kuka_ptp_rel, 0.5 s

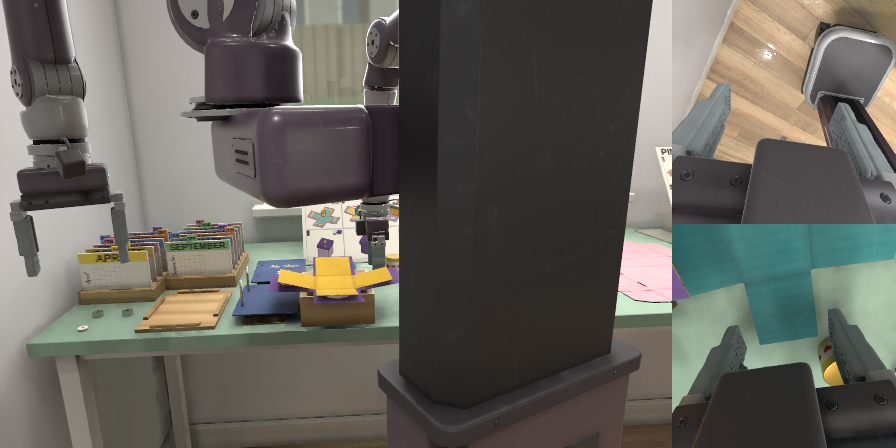R joints 2 65 27 78 -1 10 -67, 441 -199 34, -1 0 -100, 92 -40 -1, 78. L joints 48 28 25 127 -25 0 -23, 232 381 206, 0 0 -100, 0 -100 0, 94. Torso joints 829. Base. Camera -424 314 375, 88 -42 -23, -44 -90 -3

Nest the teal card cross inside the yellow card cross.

R: PTP_REL {A1 -0.05, A2 2.53, A3 -0.28, A4 -2.16, A5 -0.02, A6 -0.09, A7 0.06}
